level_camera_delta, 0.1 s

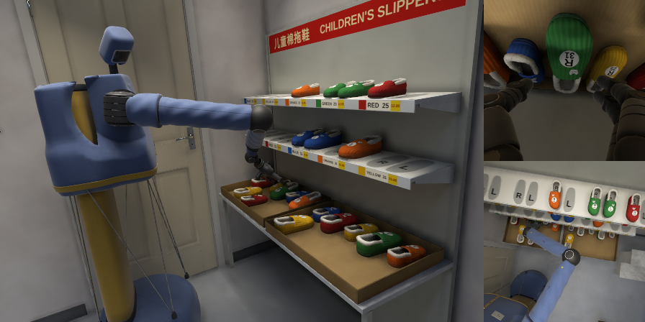R 174 617 1747, 60 74 29, -44 0 90, 109, tips 0 -66 177, 15 65 178, -15 65 178. Base. Camera 729, -2 26 97, 100 9 0

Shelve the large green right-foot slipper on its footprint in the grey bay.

R491501498500500500501t500499500i500500500m500500500 B500500500
